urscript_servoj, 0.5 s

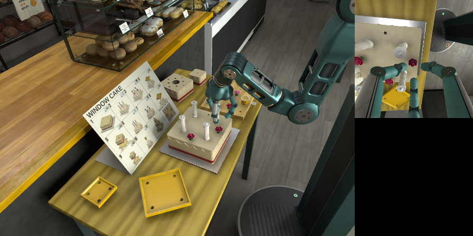R joints 8 2 128 -25 -102 -147, 378 -78 147, -5 5 -100, -62 78 7, 37, tips 0 -26 153, 23 13 152, -23 13 153. Torso joints 749. Base. Camera 442 666 782, 10 -75 -65, -100 -7 -7
servoj([0.1322, 0.0311, 2.2383, -0.4334, -1.7766, -2.5716])
rq_move(192)
set_thumb([0.000, -0.026, 0.153])
set_index([0.023, 0.013, 0.152])
set_middle([-0.023, 0.013, 0.153])
set_torso([0.749])
set_base([0.000, 0.000, 0.0000])

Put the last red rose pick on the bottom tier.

servoj([0.4108, 0.0671, 2.2863, -0.3621, -1.7831, -2.7262])
rq_move(191)
set_thumb([0.000, -0.027, 0.153])
set_middle([-0.023, 0.014, 0.153])
